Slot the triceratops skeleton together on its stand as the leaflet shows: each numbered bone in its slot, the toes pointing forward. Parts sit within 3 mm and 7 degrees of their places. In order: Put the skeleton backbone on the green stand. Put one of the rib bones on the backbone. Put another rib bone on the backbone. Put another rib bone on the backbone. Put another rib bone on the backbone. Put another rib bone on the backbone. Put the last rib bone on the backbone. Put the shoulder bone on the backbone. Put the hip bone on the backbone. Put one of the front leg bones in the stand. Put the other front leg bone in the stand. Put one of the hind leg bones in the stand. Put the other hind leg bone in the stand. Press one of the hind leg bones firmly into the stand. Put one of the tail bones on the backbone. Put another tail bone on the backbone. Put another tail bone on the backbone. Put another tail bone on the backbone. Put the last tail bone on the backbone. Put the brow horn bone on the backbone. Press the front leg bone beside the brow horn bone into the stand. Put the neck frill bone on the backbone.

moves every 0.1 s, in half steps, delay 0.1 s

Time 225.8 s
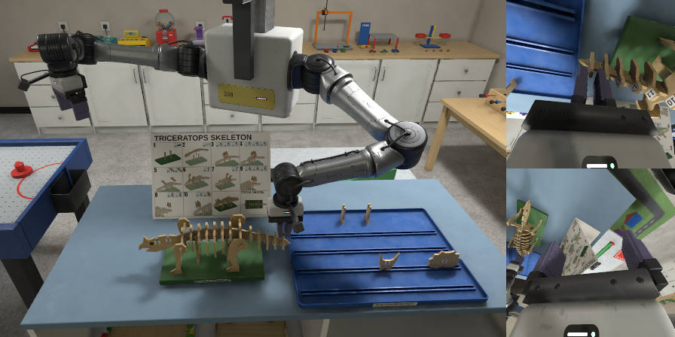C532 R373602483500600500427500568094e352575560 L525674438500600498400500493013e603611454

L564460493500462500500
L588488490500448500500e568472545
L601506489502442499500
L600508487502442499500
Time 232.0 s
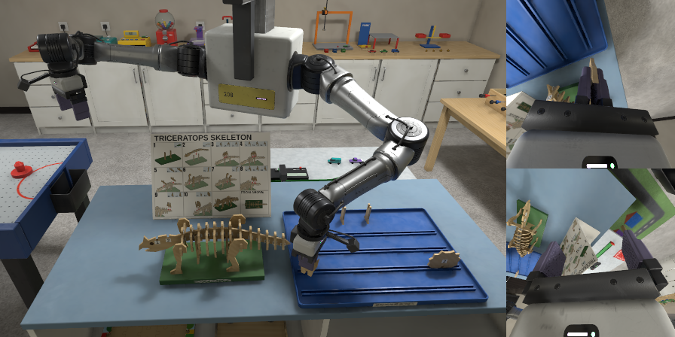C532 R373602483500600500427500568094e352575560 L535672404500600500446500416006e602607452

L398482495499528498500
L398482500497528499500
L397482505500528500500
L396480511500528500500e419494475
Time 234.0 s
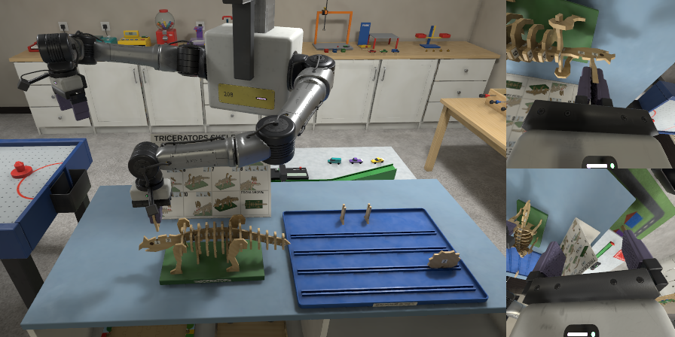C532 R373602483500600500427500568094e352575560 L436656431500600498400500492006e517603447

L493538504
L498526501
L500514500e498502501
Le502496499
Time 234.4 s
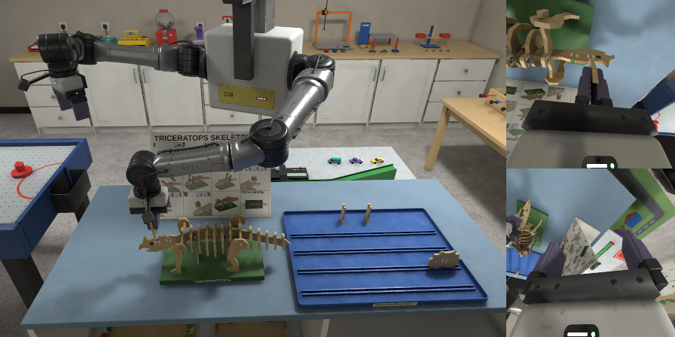C532 R373602483500600500427500568094e352575560 L434663432500600498400500493006e513607450

hold
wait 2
L500502500
L500508500503500501500
L501512502
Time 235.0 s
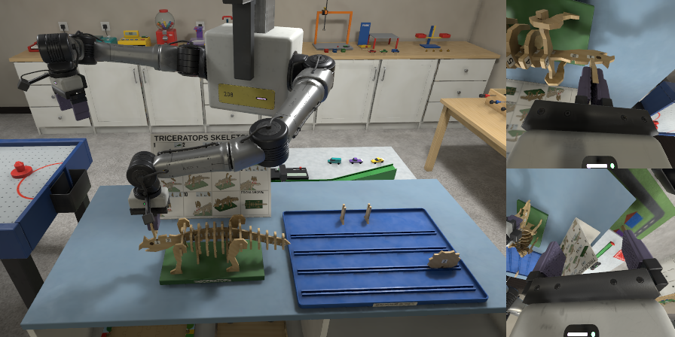C532 R373602483500600500427500568094e352575560 L434664432500600498400500493006e513607450

L501512502
L500510500
L500512500
L498512501
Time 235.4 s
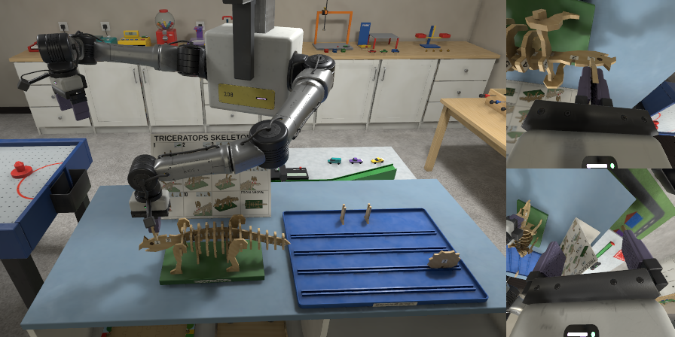C532 R373602483500600500427500568094e352575560 L434666432500600499400500493006e513608450

L500512500
L500512500
L500512500
L500512500
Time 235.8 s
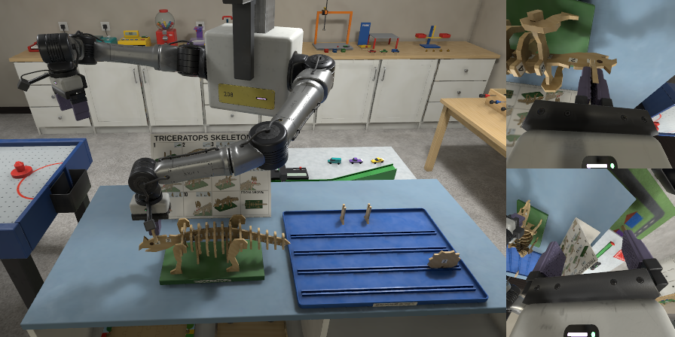C532 R373602483500600500427500568094e352575560 L434669432500600499400500493006e513610451

L500512500
L500510500
L500506500
L500504500
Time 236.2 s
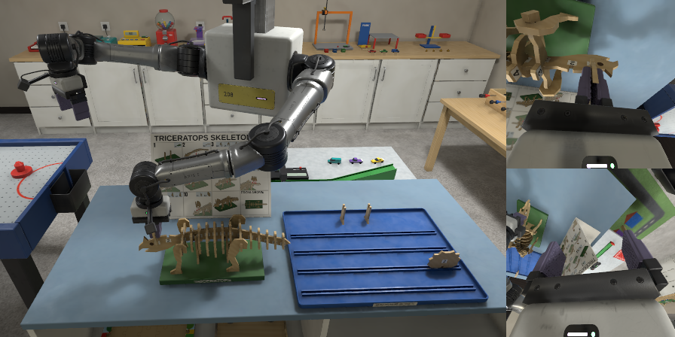C532 R373602483500600500427500568094e352575560 L434671432500600499400500493006e512611451

hold
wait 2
L500500500500500500510
L500500500500500500507
hold
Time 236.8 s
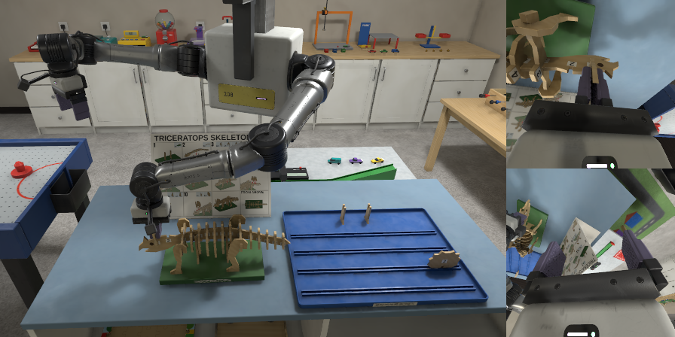C532 R373602483500600500427500568094e352575560 L434672432500600499400500493006e512611451

hold
hold
hold
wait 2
L500484500
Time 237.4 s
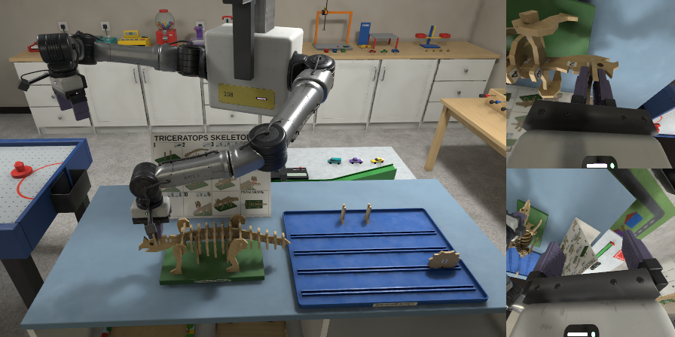C532 R373602483500600500427500568094e352575560 L434672432500600499400500493013e512611451

L500464500
L500442500
L500430500500498500504
L506434506500482500500e509462485
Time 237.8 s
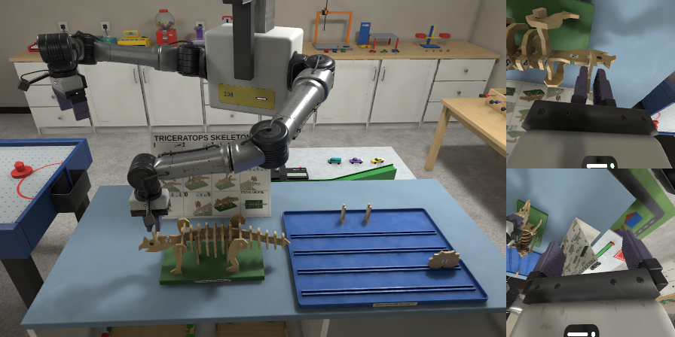C532 R373602483500600500427500568094e352575560 L434663432500600499400500493013e513608450

L509448511500462500500
L514474515500450500500
L513496518502446499500
L515506517502444499500
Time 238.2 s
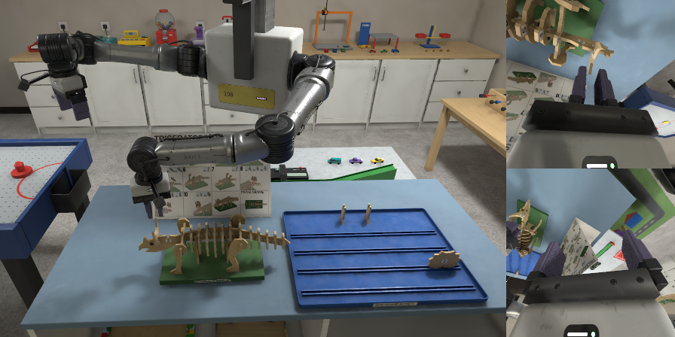C532 R373602483500600500427500568094e352575560 L436654434500600499406499466017e516603447

L515508517500444500500
L514508515500444500500
L514506515500444500500e516506495
L513506518500444500500e516506495
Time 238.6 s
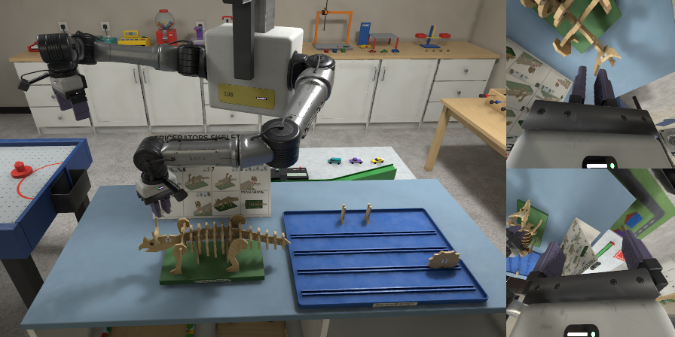C532 R373602483500600500427500568094e352575560 L439656438500600499427500432017e520606446

L513506518500444500500e514508496
L515508517502444499500
L515506517500444500500
L515506517500444500500
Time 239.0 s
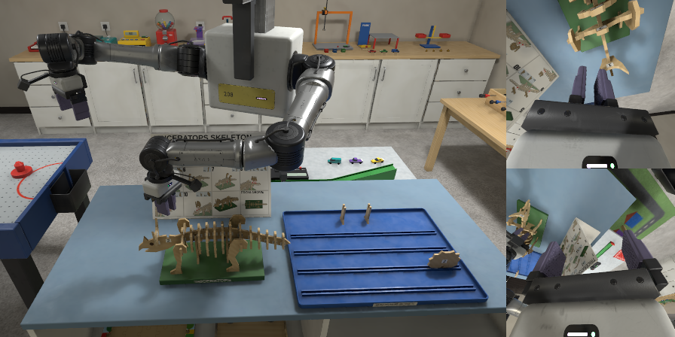C532 R373602483500600500427500568094e352575560 L442657441501600500459500409017e523607445

L512506516501446502500
L513512513501450502500
L510518513500458500500
L508530509500470500500
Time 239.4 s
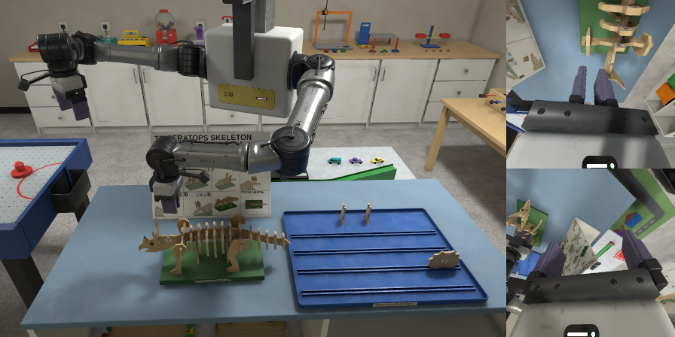C532 R373602483500600500427500568094e352575560 L445659444500600500496500400017e526611445

L504540507500484500500
L501536502500494500500
L500524500
L500512500
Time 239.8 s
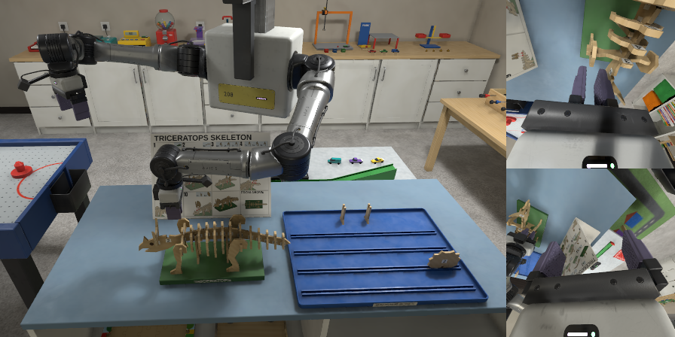C532 R373602483500600500427500568094e352575560 L445666445500600500507500400017e527615446

L500504500500500500500
hold
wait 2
L500512500
L498524501
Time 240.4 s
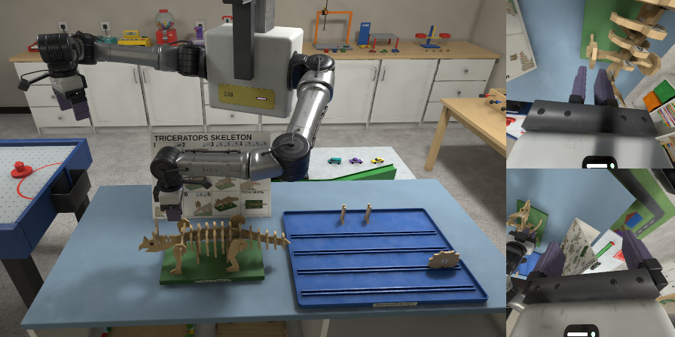C532 R373602483500600500427500568094e352575560 L445667445500600500507500400017e527616447

L498534501e496510505
L500534500
L502528499
L501520502
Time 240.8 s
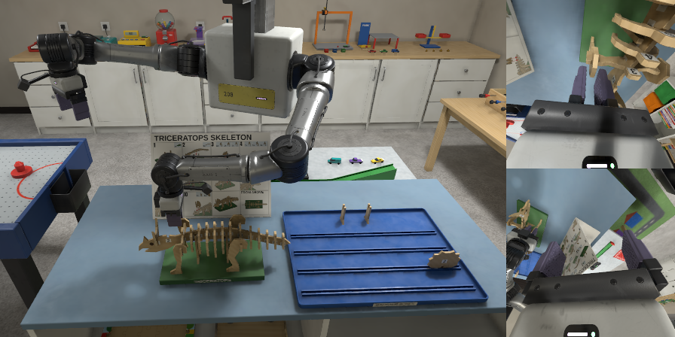C532 R373602483500600500427500568094e352575560 L445673445500600500507500400017e527618448

hold
L500502500500498500500
L499500498500498500483
hold
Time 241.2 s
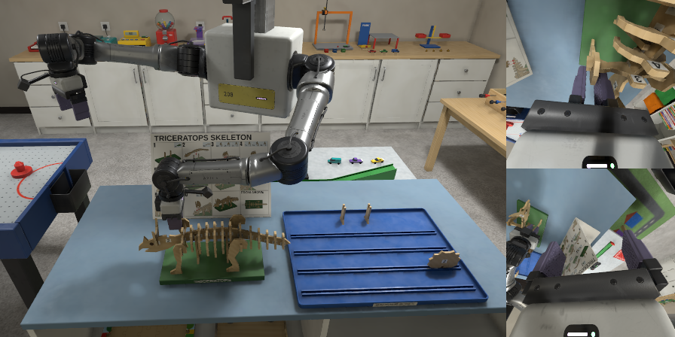C532 R373602483500600500427500568094e352575560 L445675446500600500507500400017e527620448

L500500500
hold
hold
hold
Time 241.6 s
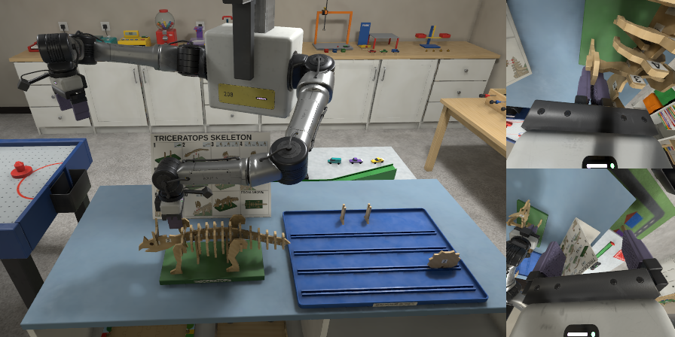C532 R373602483500600500427500568094e352575560 L445675445500600500507500400006e527620448

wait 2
L500500500500500504500
L500500500500500507500
L500500500499500510500
L498500501499500510500
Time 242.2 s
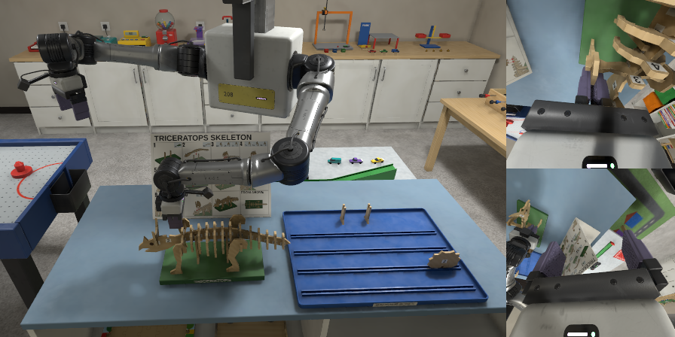C532 R373602483500600500427500568094e352575560 L445675445497600500507500400006e528620448

L500502500
hold
L500502500
hold
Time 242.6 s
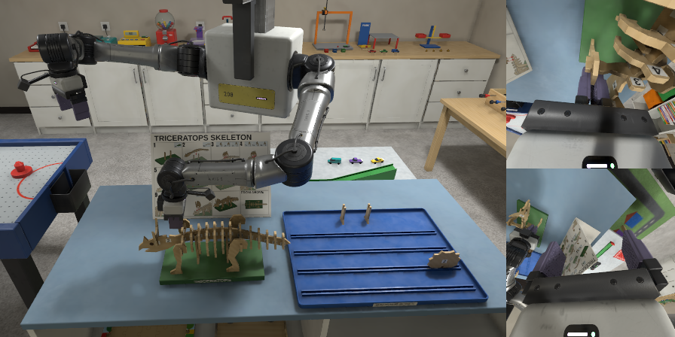C532 R373602483500600500427500568094e352575560 L445676445493600500507500400006e530621448

hold
L500500500500500500510
L500500500500500500507
hold
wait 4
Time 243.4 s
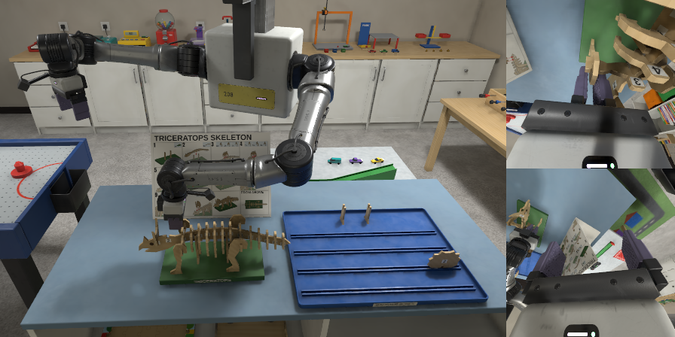C532 R373602483500600500427500568094e352575560 L445676445493600500507500400013e530621448

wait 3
L500482500
L500462500
L502436499
L512424500500500500511
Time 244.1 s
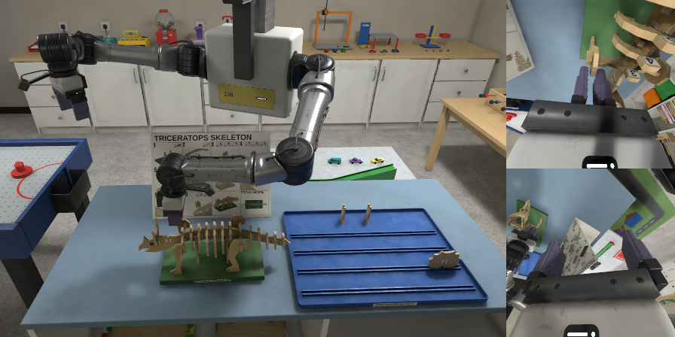C532 R373602483500600500427500568094e352575560 L445671445493600500507500400013e530619447

L538422497
L567436494e567466475
L592466492e588478478
L603492492501502497500
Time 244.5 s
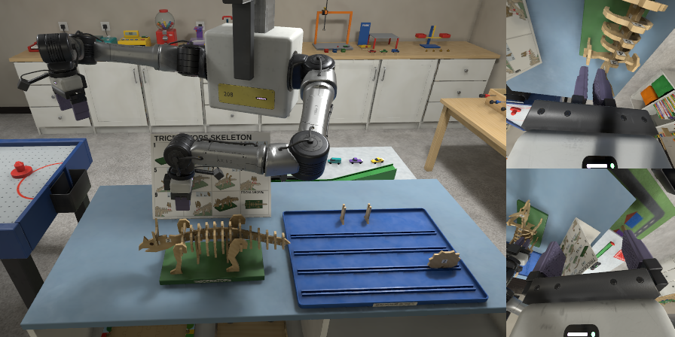C532 R373602483500600500427500568094e352575560 L455656445493600499507500400017e538612443

L609508493
L609510493
L611512492
L610512491
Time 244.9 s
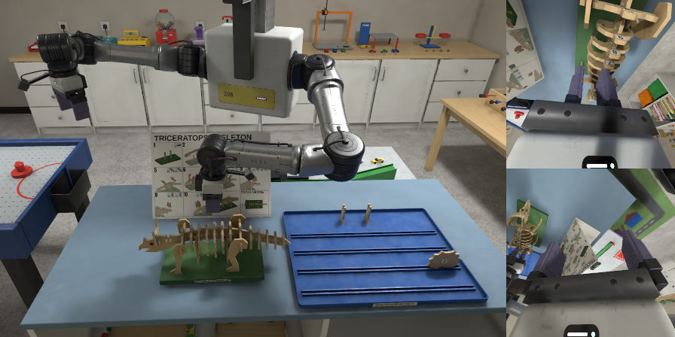C532 R373602483500600500427500568094e352575560 L477657443493600499506500400024e559612441

L608512492501500497500
L608510492
L608510492e602484528
L608510492502500499500
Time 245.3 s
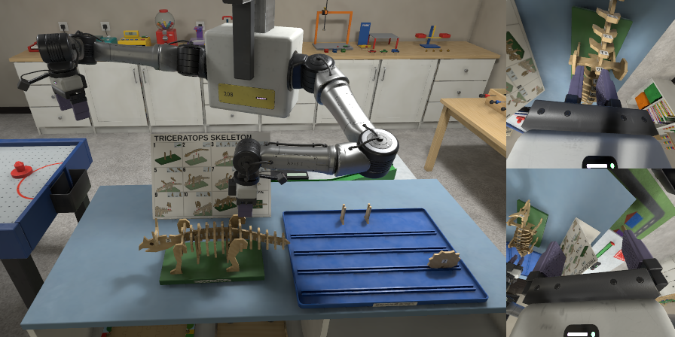C532 R373602483500600500427500568094e352575560 L499659441494600499506500400024e581612444

L608508492
L609510493501500497500
L606510493
L606510493
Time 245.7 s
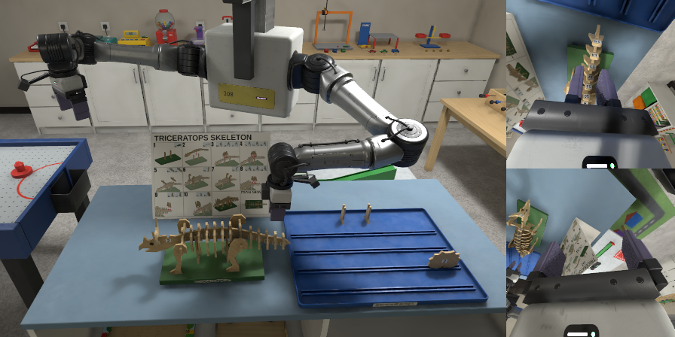C532 R373602483500600500427500568094e352575560 L522661439495600500506500400024e602608453

L608508492502502499500
L608508492
L608510492501500497500
L608510492
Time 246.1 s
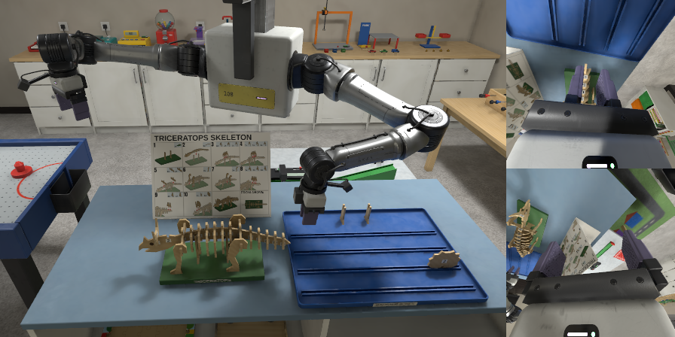C532 R373602483500600500427500568094e352575560 L544663438496600500505501400024e619603465

L608510492
L608510492
L606510493
L606510493499500498500
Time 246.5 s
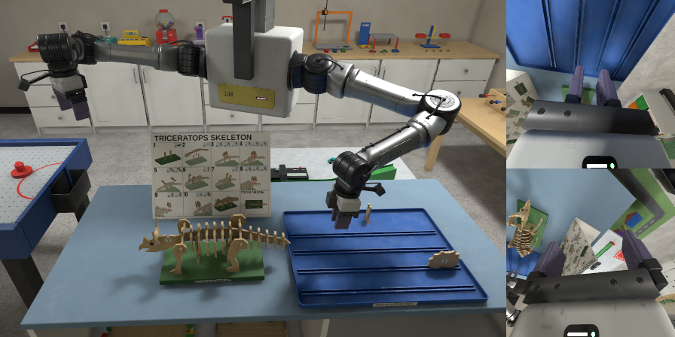C532 R373602483500600500427500568094e352575560 L566665436497600500506500400024e632598478

L608508492
L608508492501500497500
L608508492
L605510491
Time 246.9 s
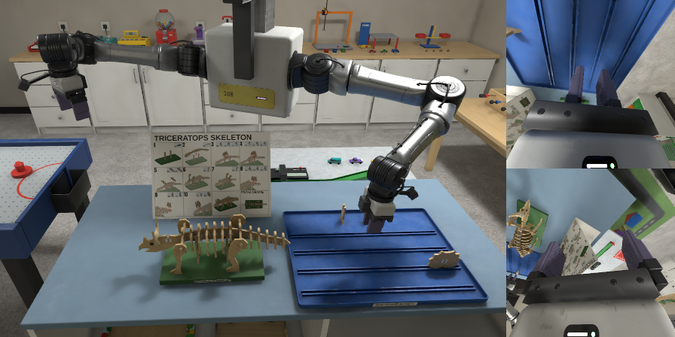C532 R373602483500600500427500568094e352575560 L589667434498600500505500400024e639591490

L606510493
L608508492499502498500
L608508492
Re500498500 L608508492e508494524
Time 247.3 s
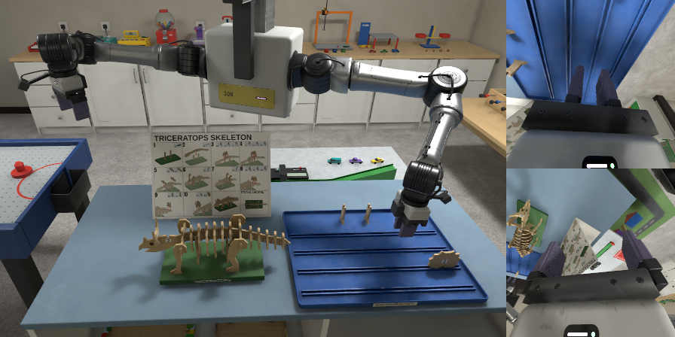C532 R373602483500600500427500568094e352575560 L611668432498600500505500400024e643587498

L608510492
L605510491499500498500
L597516494
L586522494
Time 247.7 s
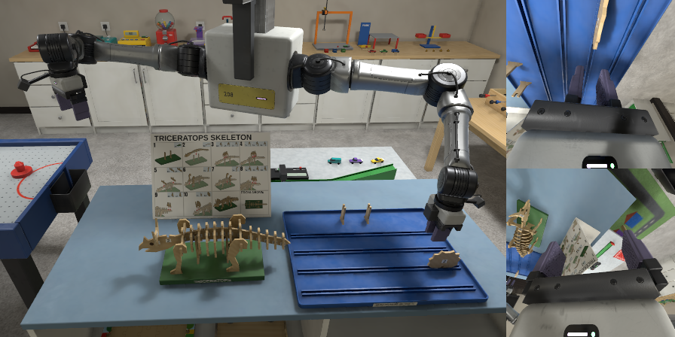C532 R373602483500600500427500568094e352574560 L633671430499600500504500400024e644586502

L556534496
L527544497
L507540500501500497500
L502528499
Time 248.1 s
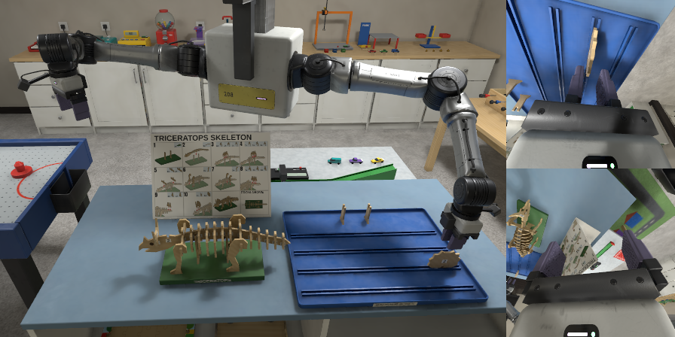C532 R373602483500600500427500568094e352574560 L643678430499600500504500400024e643587499

L502512499
L500504500
hold
hold
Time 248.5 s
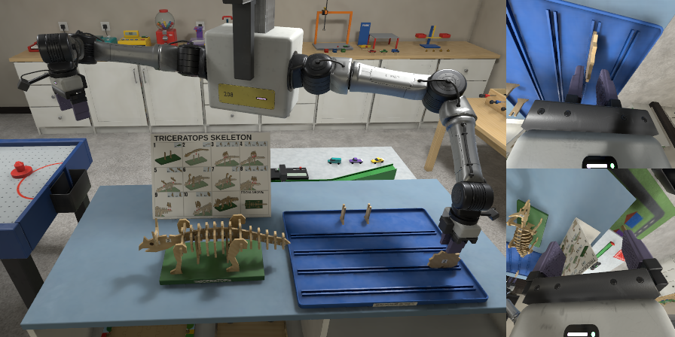C532 R373602483500600500427500568094e352574560 L644680430500600500504500400024e643589498

L500514500
L500530500
L498540501
L500540500
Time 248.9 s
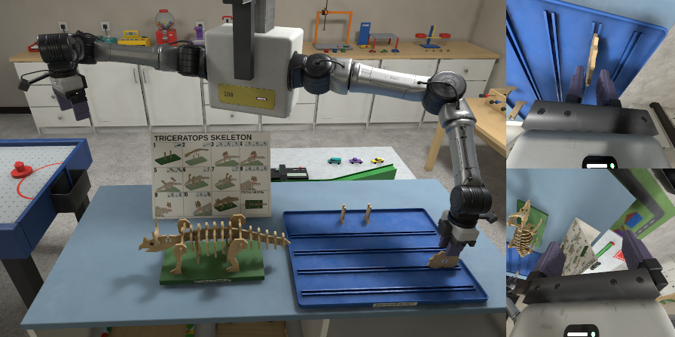C532 R373602483500600500427500568094e352574560 L643684430500600500504500400024e642590496

L500532500
L500522500
L500510500
hold
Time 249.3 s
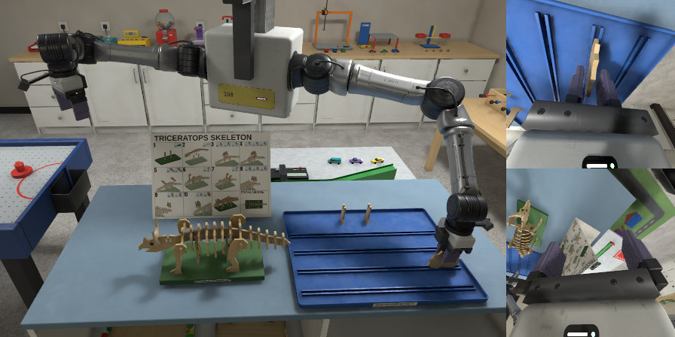C532 R373602483500600500427500568094e352574560 L643690430500600500505500400024e641593493

hold
L500500500500500500476
hold
hold
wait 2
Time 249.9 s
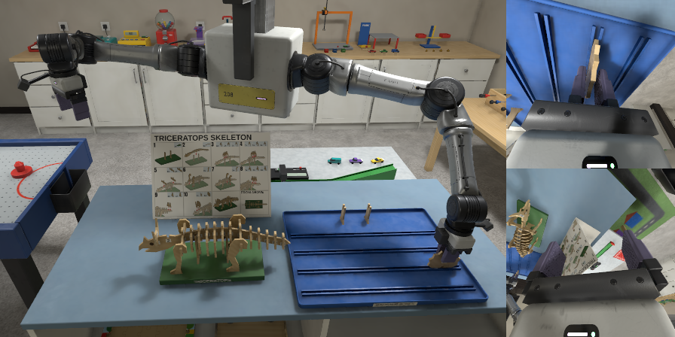C532 R373602483500600500427500568094e352574560 L643691430500600500505500400013e641593493

hold
hold
hold
L500482500
L497462499
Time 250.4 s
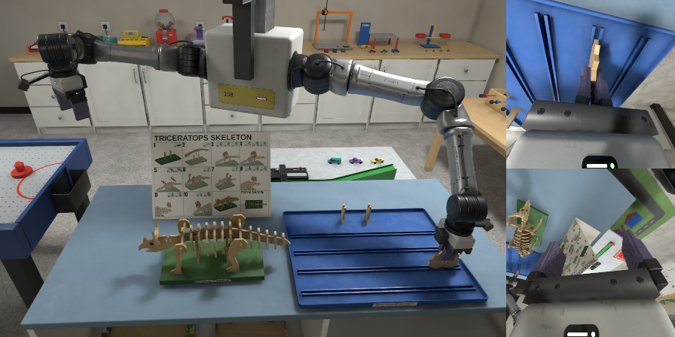C532 R373602483500600500427500568094e352574560 L643691430500600500505500400006e641593493

L481444500500504500500
L460438499500510500500
L430450501500516500500
L407466502501520502500
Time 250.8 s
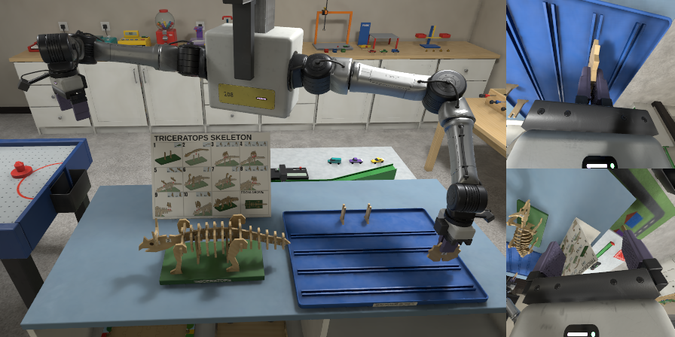C532 R373602483500600500427500568094e352574560 L640680430501600500501500400006e643589498

L394476500501522502500
L394478500500524500500
L394478500500524500500
L395478502501522502500
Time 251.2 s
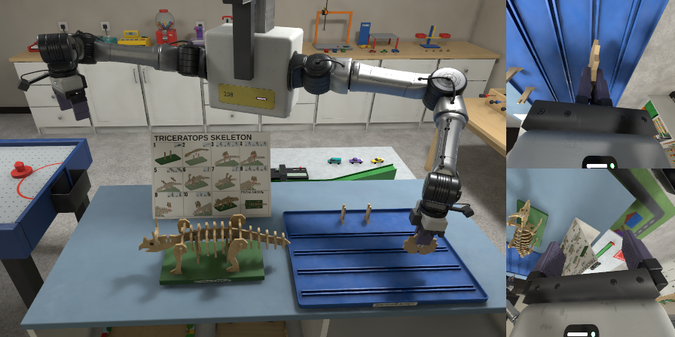C532 R373602483500600500427500568094e352574560 L619674430501600500486500401006e643588497

L394478500501522502500
L394478500500524500500
L394478500500524500500
L395478502500524500500e479516454
